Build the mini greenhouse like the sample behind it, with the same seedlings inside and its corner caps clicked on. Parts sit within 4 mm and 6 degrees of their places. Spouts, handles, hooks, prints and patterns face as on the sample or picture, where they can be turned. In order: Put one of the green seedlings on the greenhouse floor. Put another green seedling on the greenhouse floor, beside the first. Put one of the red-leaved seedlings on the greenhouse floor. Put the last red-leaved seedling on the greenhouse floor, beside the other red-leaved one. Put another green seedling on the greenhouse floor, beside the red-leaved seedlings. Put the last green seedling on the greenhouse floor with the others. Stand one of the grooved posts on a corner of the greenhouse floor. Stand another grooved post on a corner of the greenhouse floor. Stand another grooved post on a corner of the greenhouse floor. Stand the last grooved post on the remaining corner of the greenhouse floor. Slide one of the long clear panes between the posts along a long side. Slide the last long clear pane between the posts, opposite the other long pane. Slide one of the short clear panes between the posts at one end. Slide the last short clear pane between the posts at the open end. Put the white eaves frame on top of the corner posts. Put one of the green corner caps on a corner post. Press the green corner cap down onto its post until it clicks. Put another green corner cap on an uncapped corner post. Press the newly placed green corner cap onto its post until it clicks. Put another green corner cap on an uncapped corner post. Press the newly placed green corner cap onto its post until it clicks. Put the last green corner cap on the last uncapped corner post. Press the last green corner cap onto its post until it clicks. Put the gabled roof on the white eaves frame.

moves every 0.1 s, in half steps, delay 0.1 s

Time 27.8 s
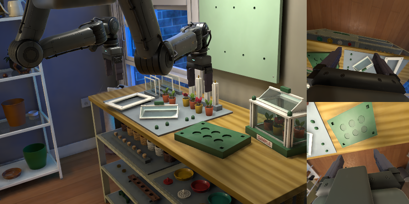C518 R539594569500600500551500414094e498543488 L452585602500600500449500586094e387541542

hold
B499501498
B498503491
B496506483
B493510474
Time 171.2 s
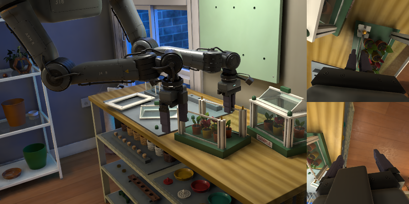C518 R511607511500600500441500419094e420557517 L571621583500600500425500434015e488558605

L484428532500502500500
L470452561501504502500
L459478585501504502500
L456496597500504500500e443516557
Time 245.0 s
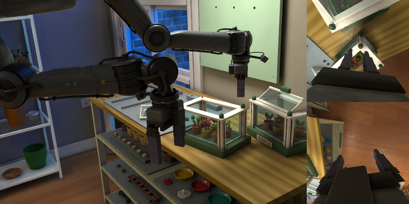C518 R503596442500600500441500419094e413546449 L578603576501600500480500402034e498539553

L445488592500480500500
L444496594500480500500
L443500592499480503500
L444502594501480502500
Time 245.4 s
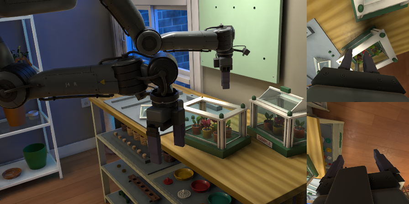C518 R503596442500600500441500419094e413546449 L565601597500600500495500400034e490543564

L444504594500480500500
L443508592500480500500
L443512592501480502500
L445518592501482502500
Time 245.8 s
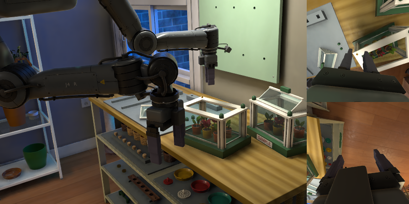C518 R503596442500600500441500419094e413546449 L553603618500600500510500401034e486543570

L446528591500482500500
L448540585500482500500
L455560576503484501500e517488507
L465576560503488501500e520484510
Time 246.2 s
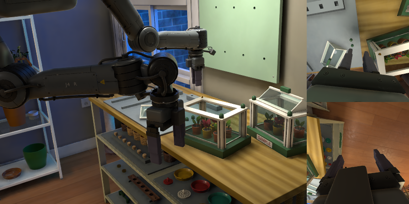C518 R503596442500600500441500419094e413546449 L541612637500600500524500403034e489541573

L477594536500492500500e527480514
L492600515
L501586502
L504562498
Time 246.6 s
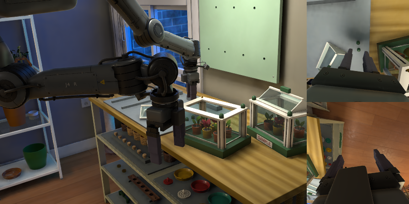C518 R503596442500600500441500419094e413546449 L538632642500600499527499404034e494536579

L504534498
L502510499502500499500
hold
hold
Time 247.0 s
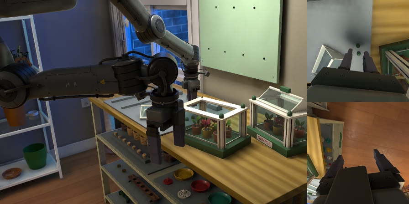C518 R503596442500600500441500419094e413546449 L538636642500600500527500404034e495534581

L500502500
R500510500e500510500 L500510500e497512499
R500526500e500526500 L500526500e497528499
R498538501e500538500 L498538501e499540498
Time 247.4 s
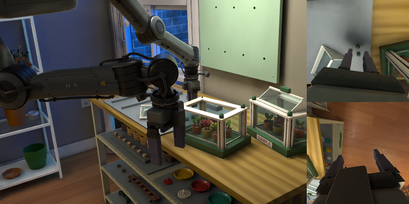C518 R503599442500600500441500419094e413549449 L538639641500600500527500404034e495537581

R500538500e500540500 L500536500e499540498
R500526500e500528500 L501526502e501530497
hold
R500502500
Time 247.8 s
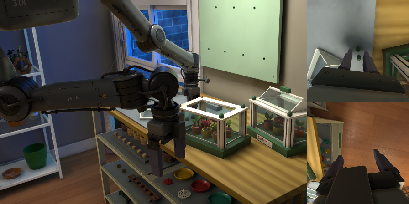C518 R503605442500600500441500419094e413555449 L538645642500600500527500404034e495543581

hold
R500502500
hold
hold
hold
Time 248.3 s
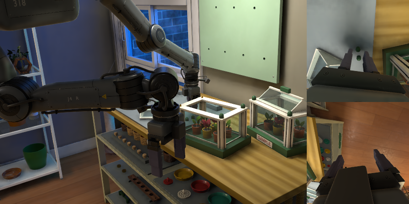C518 R503605442500600500441500419094e413555449 L538645642500600500527500404034e495543581

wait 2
L500522500
L502540499
L503538501e502466555
L505528502502500499500e493472550
